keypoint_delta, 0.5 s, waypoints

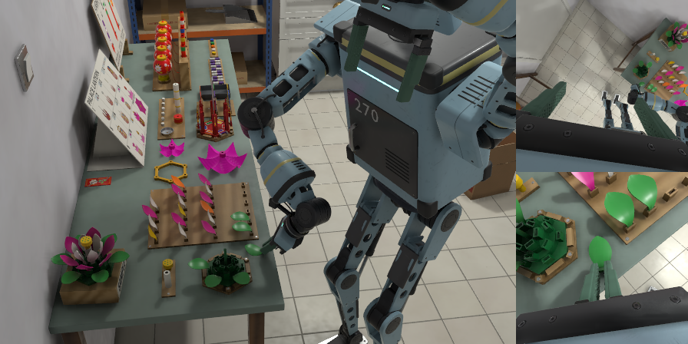R 22 1065 1107, -57 79 21, 35 0 94, 9. L 182 372 757, -18 98 -11, -52 0 85, 110. Base. Camera 1084, 0 59 81, 100 0 0

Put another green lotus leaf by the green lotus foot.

R491444506515508510511508493 L500500500
